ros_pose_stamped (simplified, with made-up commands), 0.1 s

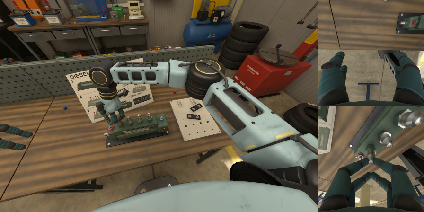R 414 131 180, -17 17 -97, -73 -69 1, 5, tips 18 -11 130, 19 11 130, -19 5 128, -19 -5 128. L 315 398 306, 0 0 -100, 0 -100 0, 112, tips 19 66 131, 19 -66 131, -19 -66 131, -19 66 131. Base. Head -13 52. Camera 127 -13 596, 60 -14 -78, -22 -98 0
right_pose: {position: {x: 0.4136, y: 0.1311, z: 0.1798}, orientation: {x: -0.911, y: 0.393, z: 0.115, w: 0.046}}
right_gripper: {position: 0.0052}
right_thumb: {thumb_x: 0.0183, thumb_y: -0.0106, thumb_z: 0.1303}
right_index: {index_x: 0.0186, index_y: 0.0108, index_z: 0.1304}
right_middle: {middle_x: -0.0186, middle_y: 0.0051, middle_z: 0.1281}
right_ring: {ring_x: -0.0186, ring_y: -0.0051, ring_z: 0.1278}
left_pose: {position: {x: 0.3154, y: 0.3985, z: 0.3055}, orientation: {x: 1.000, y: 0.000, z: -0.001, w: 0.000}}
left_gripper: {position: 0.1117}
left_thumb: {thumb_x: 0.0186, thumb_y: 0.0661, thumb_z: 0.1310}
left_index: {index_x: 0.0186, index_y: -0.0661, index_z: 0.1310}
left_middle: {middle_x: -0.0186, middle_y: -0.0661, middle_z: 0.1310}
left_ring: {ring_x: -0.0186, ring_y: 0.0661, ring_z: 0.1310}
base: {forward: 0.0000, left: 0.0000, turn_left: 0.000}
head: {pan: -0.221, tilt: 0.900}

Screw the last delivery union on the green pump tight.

right_pose: {position: {x: 0.4232, y: 0.1346, z: 0.1802}, orientation: {x: -0.748, y: 0.652, z: 0.096, w: 0.078}}
right_gripper: {position: 0.0000}
right_thumb: {thumb_x: 0.0185, thumb_y: 0.0083, thumb_z: 0.1204}
right_index: {index_x: 0.0186, index_y: -0.0172, index_z: 0.1134}
right_middle: {middle_x: -0.0186, middle_y: -0.0159, middle_z: 0.1151}
right_ring: {ring_x: -0.0186, ring_y: 0.0158, ring_z: 0.1148}
left_pose: {position: {x: 0.3155, y: 0.3983, z: 0.3057}, orientation: {x: 1.000, y: 0.000, z: -0.001, w: 0.000}}
